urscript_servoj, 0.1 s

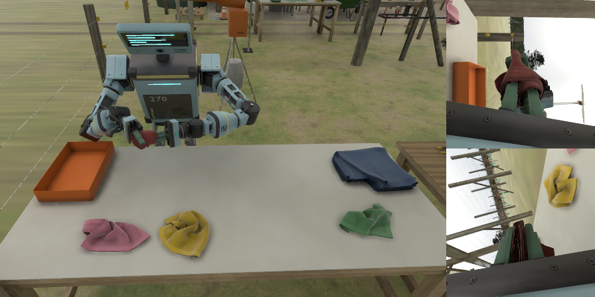R joints 73 26 -39 114 30 -57 114, 617 -55 272, 79 55 -25, -20 -15 -97, 17. L joints 95 37 -77 104 161 0 170, 578 -23 275, 43 -90 7, -23 -3 97, 11. Torso joints 411. Base. Camera 1580 203 931, -81 6 -58, 7 100 1
servoj([1.2802, 0.4457, -0.6807, 1.9926, 0.5188, -0.9920, 1.9817]) # right
rq_move(216) # right
servoj([1.6599, 0.6436, -1.3423, 1.8129, 2.8023, 0.0026, 2.9747]) # left
rq_move(230) # left
set_torso([0.411])
set_base([0.000, 0.000, 0.0000])

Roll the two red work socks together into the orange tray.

servoj([1.2827, 0.4638, -0.6694, 1.9834, 0.5449, -0.9798, 1.9658]) # right
rq_move(233) # right
servoj([1.6572, 0.6501, -1.3408, 1.8163, 2.8017, 0.0015, 2.9741]) # left
